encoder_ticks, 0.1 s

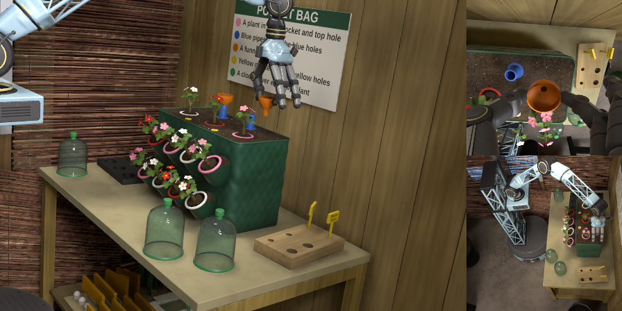R joints 17 45 -31 68 23 72 47, 734 -461 406, 1 0 -100, -9 -100 0, 48, tips 0 -37 176, 30 99 175, 0 34 178, -30 99 175. Torso joints 520. Camera -540 -1615 682, 68 68 -27, 72 -68 11
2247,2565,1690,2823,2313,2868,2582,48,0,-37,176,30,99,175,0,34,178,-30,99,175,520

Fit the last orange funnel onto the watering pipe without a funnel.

2201,2538,1686,2854,2303,2868,2622,33,0,-30,174,30,99,175,0,22,175,-30,99,175,520
